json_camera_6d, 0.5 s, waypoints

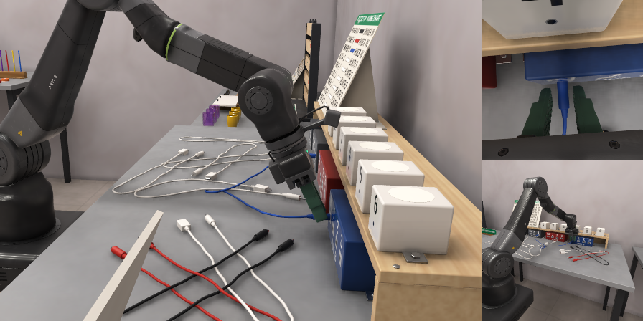R 136 88 821, 44 87 22, -8 28 -96, 23. Base. Camera 362, 1 -96 -28
{"arm": {"position": [0.136, 0.088, 0.821], "rotation": [0.896, -0.399, -0.193, -0.083, 0.279, -0.957], "gripper": 0.023}, "base": [0.000, 0.000, 0.000]}

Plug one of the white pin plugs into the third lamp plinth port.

{"arm": {"position": [0.118, 0.052, 0.831], "rotation": [0.890, -0.394, -0.232, -0.125, 0.279, -0.952], "gripper": 0.023}, "base": [0.000, 0.000, 0.000]}
